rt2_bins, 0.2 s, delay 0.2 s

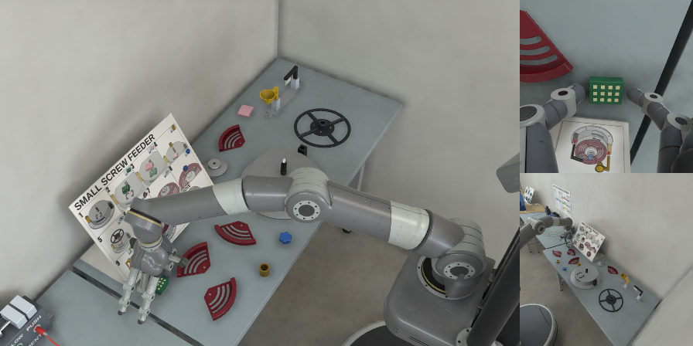R 733 328 29, -1 3 -100, -9 99 3, 56, tips 0 -41 176, 30 125 157, 0 38 178, -30 125 157. Base. Camera 49 931 1415, 35 -58 -74, -86 -51 0

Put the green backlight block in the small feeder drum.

0 128 128 128 128 128 128 161 128 128 128 128 128 128 128 128 128 128 128 128 128 128 128
